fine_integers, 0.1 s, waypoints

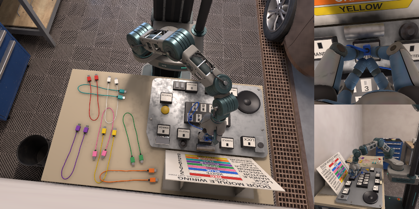R 552 225 76, 19 -3 -98, -74 -66 -13, 8, tips 0 -17 156, 21 0 157, 0 10 152, -10 0 152. Base. Camera 830 6 1074, -38 -3 -93, -11 99 1
55222,22464,7561,-27984,12762,-2928,804,0,-1726,15581,2051,0,15724,0,978,15199,-1013,0,15194,0,0,0

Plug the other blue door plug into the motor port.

55142,22547,7730,-28542,12995,-986,0,0,-659,15060,-52,0,14615,0,207,14774,-236,0,14766,3,1,0
